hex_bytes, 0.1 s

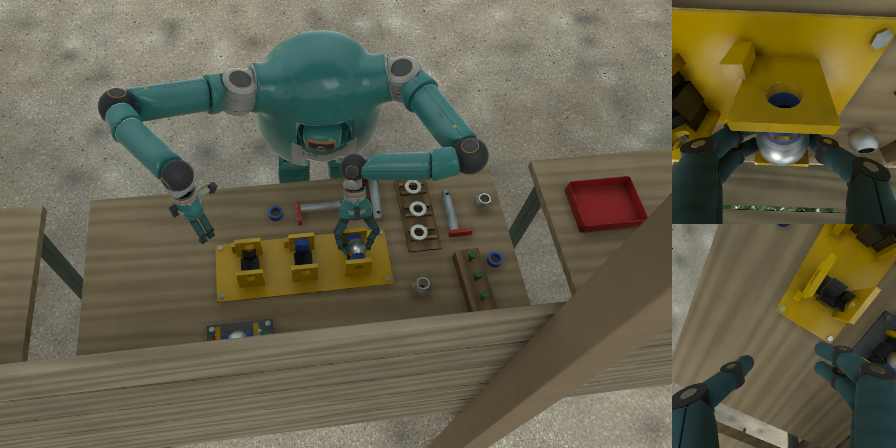R -335 1357 753, -1 100 0, 66 1 -75, 66, tips 0 -42 145, 12 41 147, -12 41 146. L 91 1478 760, 7 82 -57, 99 0 11, 47, tips 0 32 145, 12 -32 146, -12 -33 147. Base. Camera 1558, 2 87 49, 100 -2 0

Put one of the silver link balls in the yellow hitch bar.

8008008008008008007A18008008008008008008008008008157FE822800800800BF4800800800800800800800800800800800800
